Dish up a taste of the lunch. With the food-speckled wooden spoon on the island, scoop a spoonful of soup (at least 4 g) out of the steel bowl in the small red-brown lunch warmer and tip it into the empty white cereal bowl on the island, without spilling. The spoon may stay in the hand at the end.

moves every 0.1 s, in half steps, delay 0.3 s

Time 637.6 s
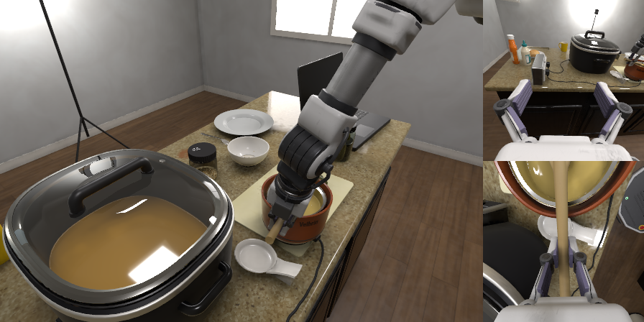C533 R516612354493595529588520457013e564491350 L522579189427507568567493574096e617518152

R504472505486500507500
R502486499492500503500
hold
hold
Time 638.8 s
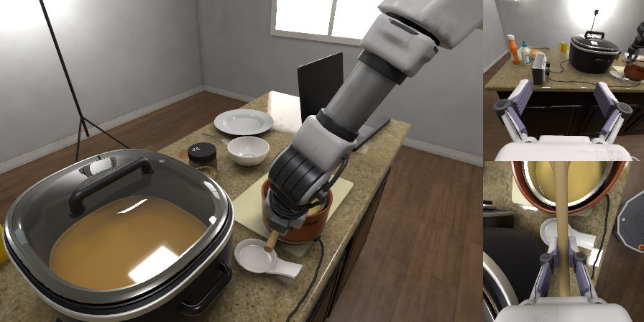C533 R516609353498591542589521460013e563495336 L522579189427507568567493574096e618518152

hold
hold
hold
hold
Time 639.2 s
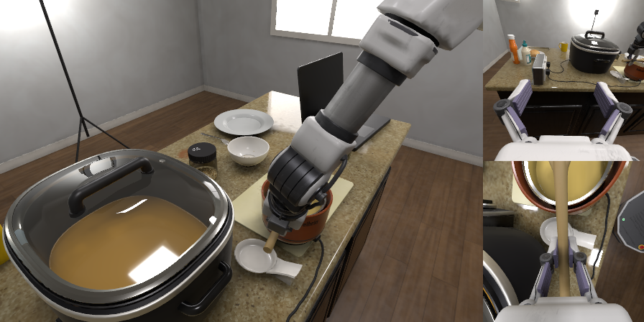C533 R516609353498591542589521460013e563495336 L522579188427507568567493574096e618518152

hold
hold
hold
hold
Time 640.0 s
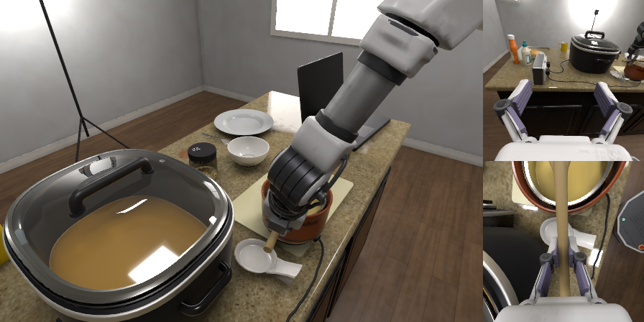C533 R516609353498591542589521460013e563495336 L522579188427507568567493574096e618518152

hold
hold
hold
hold
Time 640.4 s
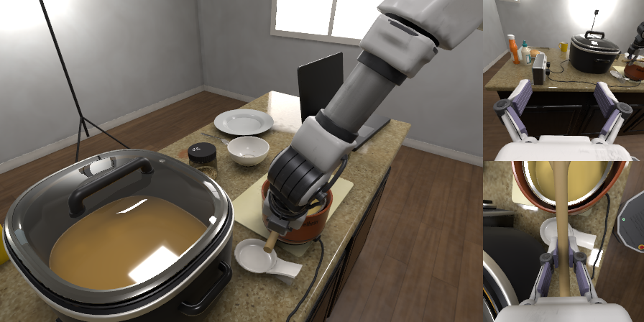C533 R516609353498591542589521460013e563495336 L522579188427507568567493574096e618518152

hold
hold
R505496509500498500500
R507492514500494500500
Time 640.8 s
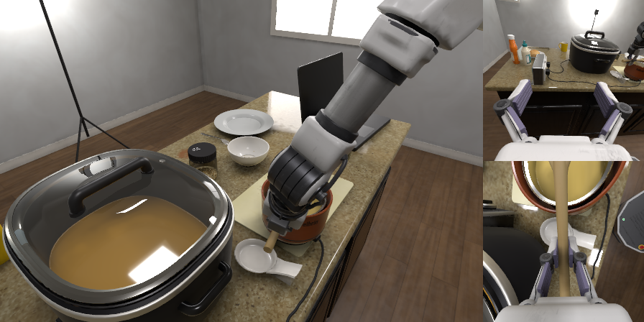C533 R516609353498591542589521460013e563495336 L522579188427507568567493574096e618518152

R510484526500490500500
R514478538500486500500
R514474550500482500500
R512472562500480500500
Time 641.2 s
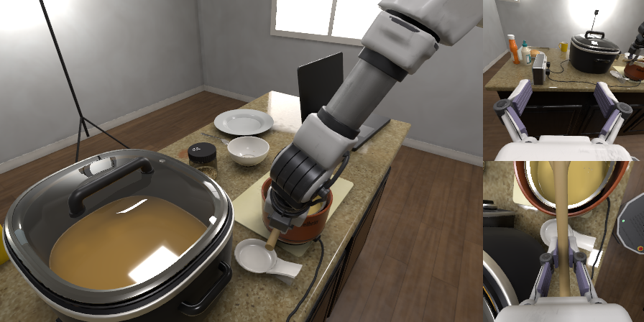C533 R517608354497591542590521462013e563494337 L522579188427507568567493574096e618518152

R508474567500480500500
R505478571501480502500
R497484573503482501500
R495488574502484499500
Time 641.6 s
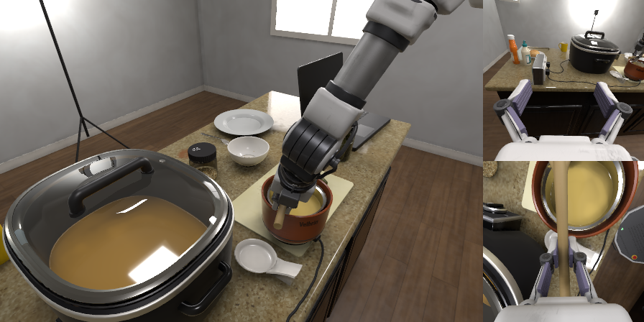C533 R519603364491591540594520474013e566489348 L522579188427507568567493574096e618518152

R493492575502484499500
R492498576503484501500
R485502576503488501500
R481508575503490501500
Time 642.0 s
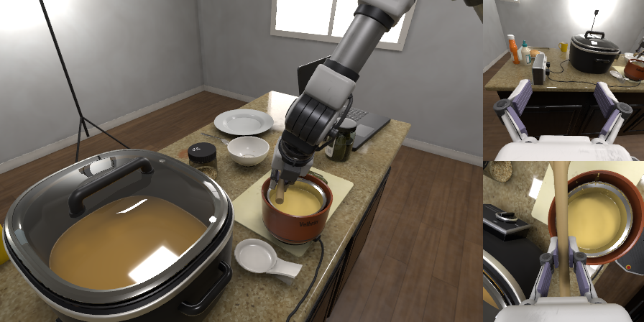C533 R518600379486591538597520486013e570487370 L522579188427507568567493574096e618519152

R478512574502492499500
R478516574502492499500
R476524573503494501500
R472528570503496501500
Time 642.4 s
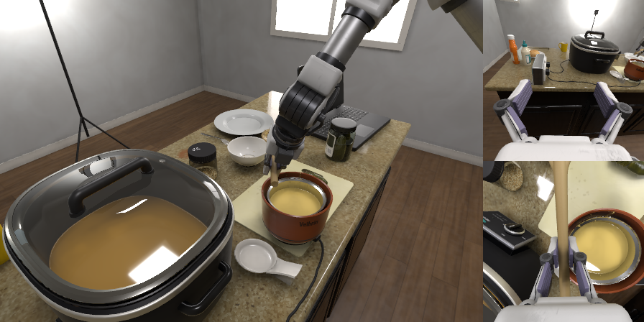C533 R515601393483591537598521495013e573492390 L522579188427507568567493574096e618519152

R469534567
R470538562
R469544560
R468544559501502502500
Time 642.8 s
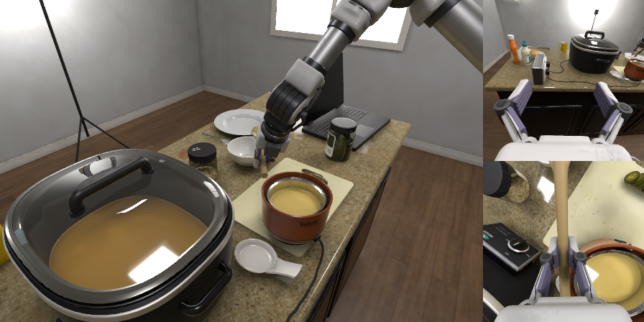C533 R509607408481591537598520499013e573500404 L522579189427507568567493574096e618519152

R469548554501504502500
R469550548501506502500
R475538535493506505500
R484518521484504510500
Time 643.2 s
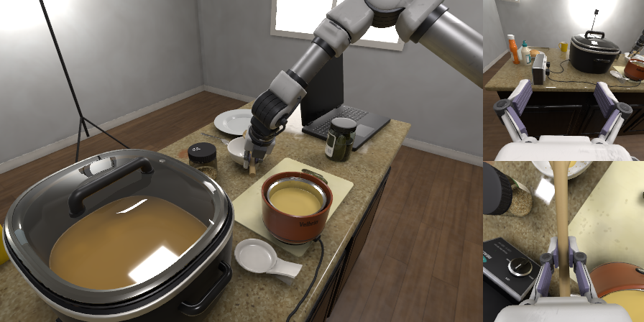C533 R502616419482591537598520498013e569510408 L522579189427507568567493574096e618519152

R493492509474504516500
R501476504468502518500
R504466505464502518500
R501464508464504518500
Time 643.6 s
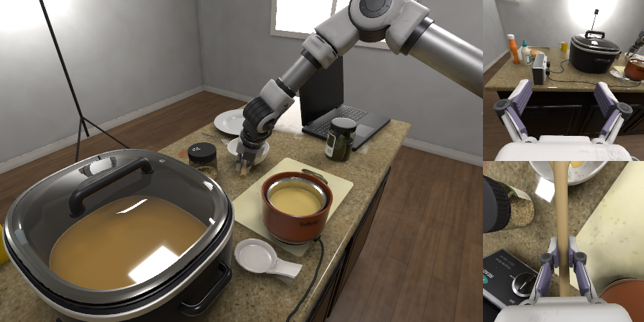C533 R497623426479593531597524493013e566517410 L522579189427507568567493574096e618519152

R498462511464506518500
R500464513466506517500
R504464516466506517500
R502462518465508515500
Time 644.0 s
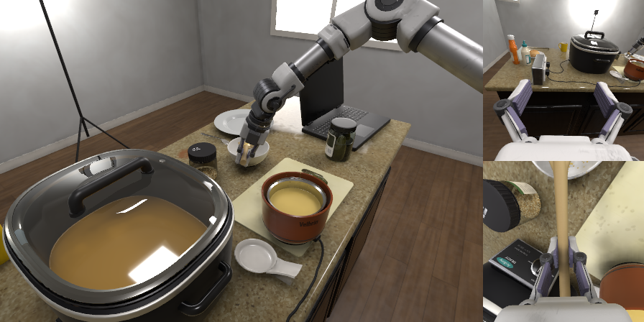C533 R497616427468594508593533484013e578518422 L523579189427507568567493574096e618519152

R504462522465508515500
R503464525465510515500
R504464528463510516500
R502466529464512513500
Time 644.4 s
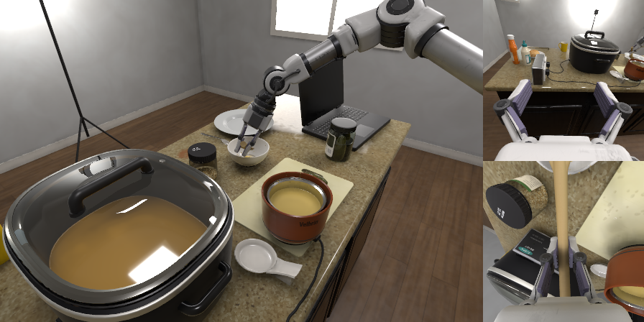C533 R497609430457589487588537470013e590524433 L522579189427507568567493574096e618519152

R504470528468510512500
R503476525474510510500
R503480520479508508500
R504486511487506505500
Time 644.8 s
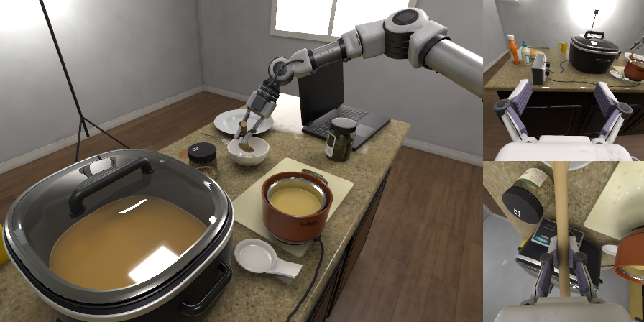C533 R497602436447579469581536454013e599533440 L522579189427507568567493574096e618519152

hold
hold
R504496499500500500500
hold
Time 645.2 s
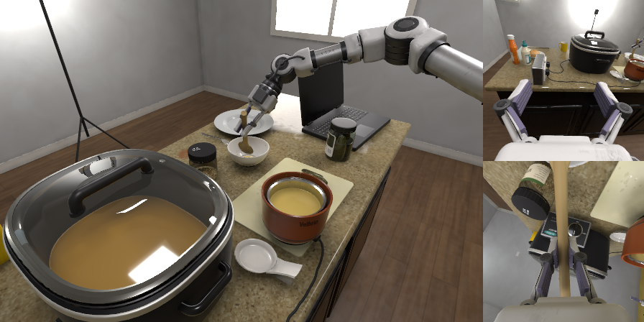C533 R496599440442572462577533446013e602537442 L522579189427507568567493574096e618518152

hold
R506498498
hold
hold
